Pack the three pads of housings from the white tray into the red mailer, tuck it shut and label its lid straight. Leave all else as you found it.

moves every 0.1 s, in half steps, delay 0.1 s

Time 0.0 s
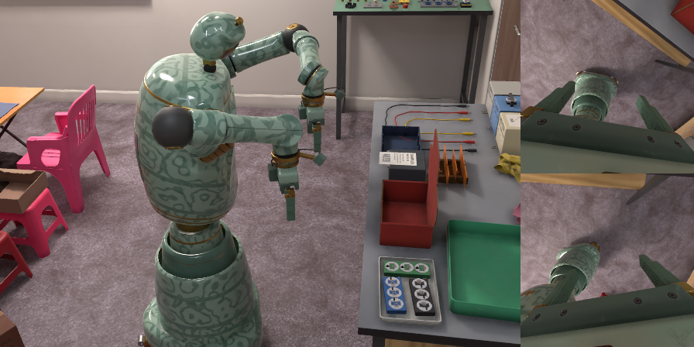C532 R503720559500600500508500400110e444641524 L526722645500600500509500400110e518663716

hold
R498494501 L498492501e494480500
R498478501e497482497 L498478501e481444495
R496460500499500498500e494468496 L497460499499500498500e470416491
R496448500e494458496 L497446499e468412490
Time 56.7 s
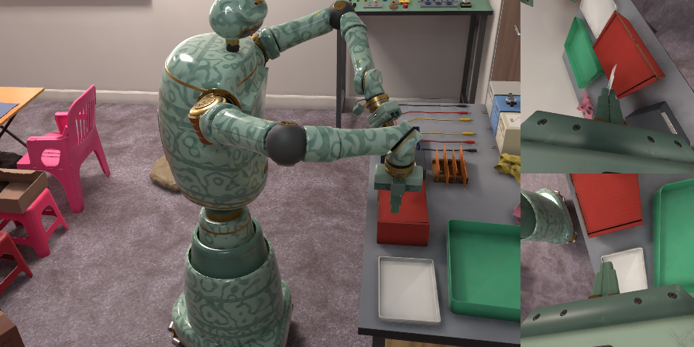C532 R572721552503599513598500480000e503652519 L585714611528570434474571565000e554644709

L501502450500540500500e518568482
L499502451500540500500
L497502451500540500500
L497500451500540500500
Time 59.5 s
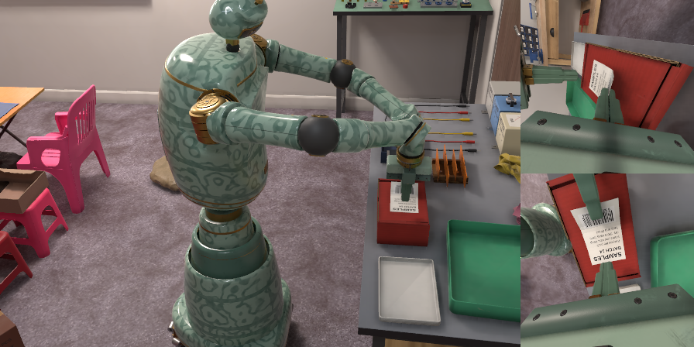C532 R584732579502599514598500481000e522658537 L587738598485562423512579560000e555690698

R502538516
R502538514
R501532508499498498500
R500522504
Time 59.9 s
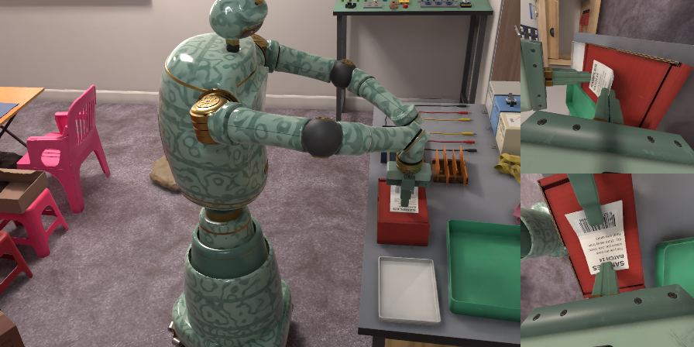C532 R585740582502599514598500481000e524662540 L587738598485562423512579560000e555690698

R500510500
R500506500
L500500500498500501500
hold
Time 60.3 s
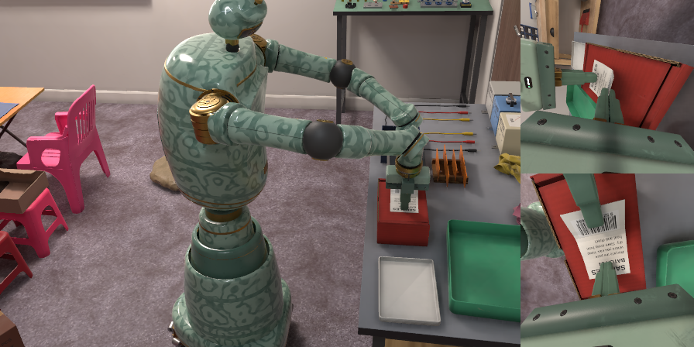C532 R585741582503599513598500482000e524663540 L587737598485562423512579560000e555690698

hold
L498496496501500502512
L500492496e503486497
L503494514
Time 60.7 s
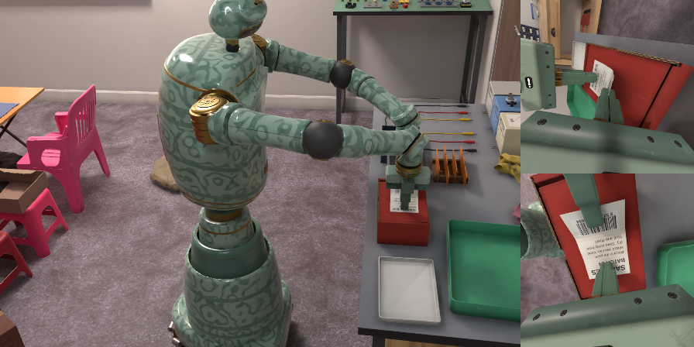C532 R585741582503599513598500482000e524663540 L587737598485561422512579560012e555689697

R498504501 L509496537
R499494503 L510496556
R502484510 L507488560502500499507
R508482536 L503462559504500498500
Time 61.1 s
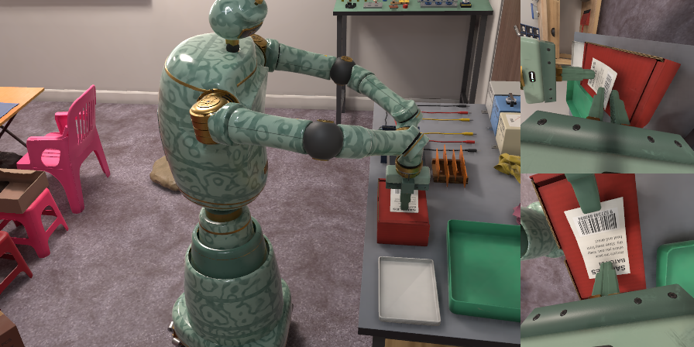C532 R585741583503599513598500482000e524662540 L589736606485561422512579560019e555688706

R510488556 L497438560506500498507e505448559
R506508547 L495426561508500499500
R503524523 L494426559510502498504
R500522504 L494434548508502499500
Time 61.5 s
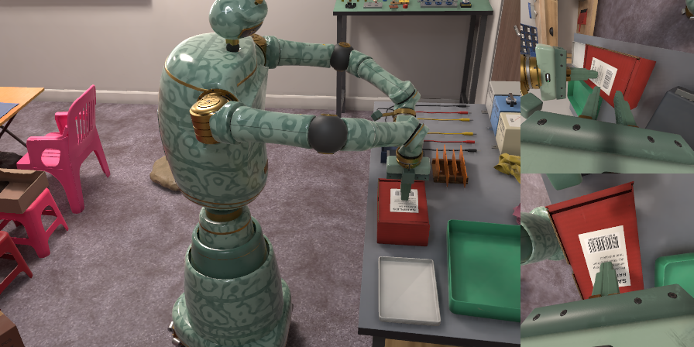C532 R587741592502599513598500482000e528663546 L589724618486565425512576564030e555677719

R500506500 L494448537506500500500
R499496503 L497472523
R502484510
R508482536e511484526 L500498500501502502500
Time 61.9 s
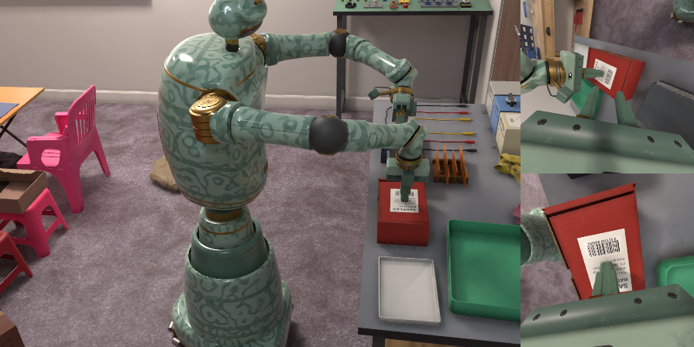C532 R587741592503599513598500482000e528663547 L588715625487568428513573567030e554672724

R510488556
R508508546
R503522523
R500520504
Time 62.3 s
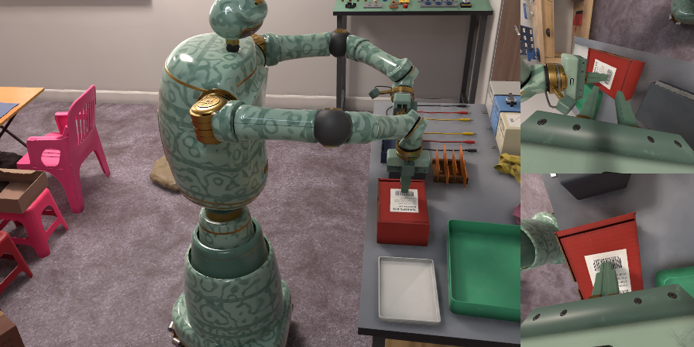C532 R589741601502599514598500482000e531663554 L588715625486568428513573567030e554672723

hold
hold
hold
hold
hold
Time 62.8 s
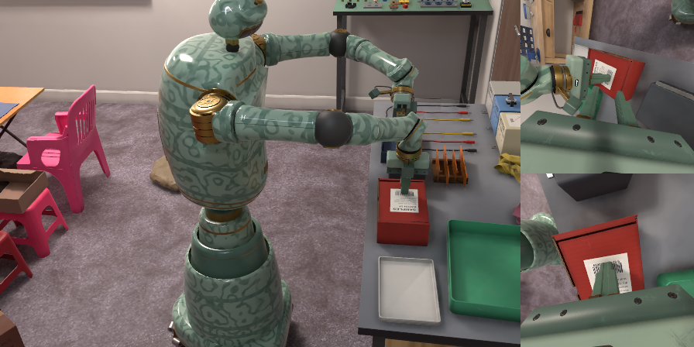C532 R589741602503599513598500482000e531663554 L588715625486568428513573567030e554672723

hold
L502500499
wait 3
R496476495
R492448486500500500514
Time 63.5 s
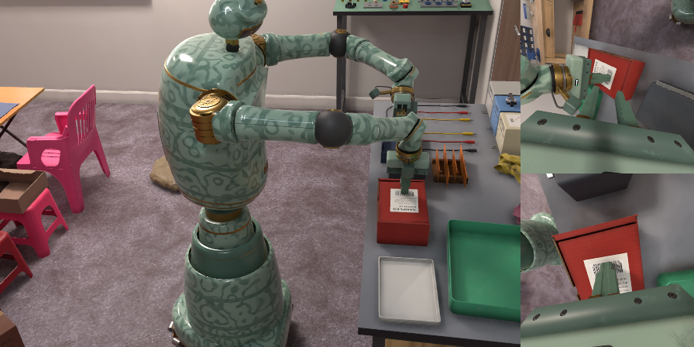C532 R589741602503599513598500482000e531662553 L588715625486568428513573567030e555673723

R480432461
R464438435500500500515
R456444419503500501500e452460425
R453450413503500501514e445464425
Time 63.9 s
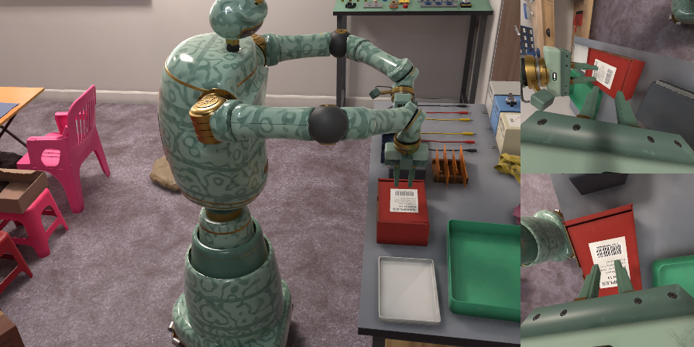C532 R584729592503599513598499482027e523654541 L588715625486568428513573567030e555672723

R453452411501500502500
R453452413501500502509
R459456422
R467466436
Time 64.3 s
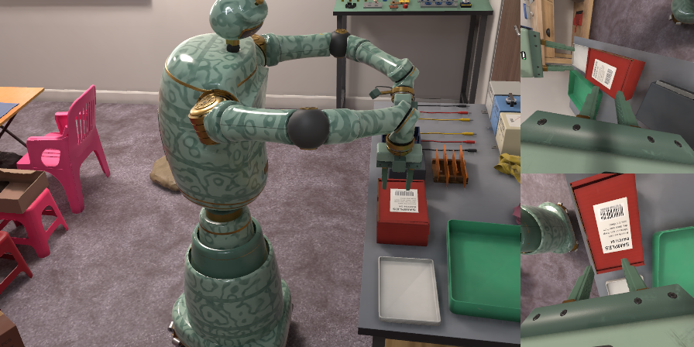C532 R575718573504599514598499482050e511649527 L588715625486568428513573567030e555673723

R480480463
R491492489499500503500
hold
hold
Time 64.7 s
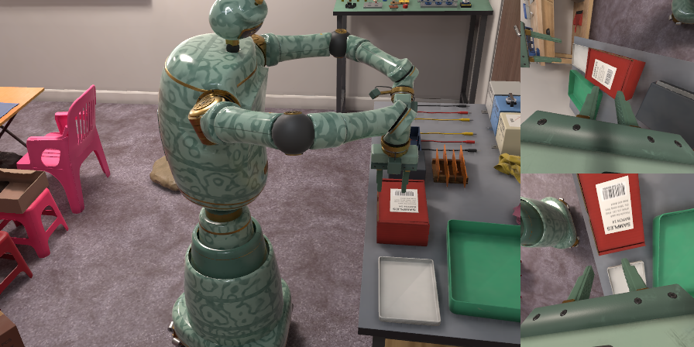C532 R572715567503599514598500482050e507648524 L588715625486568428513573567030e555673723

hold
hold
hold
hold
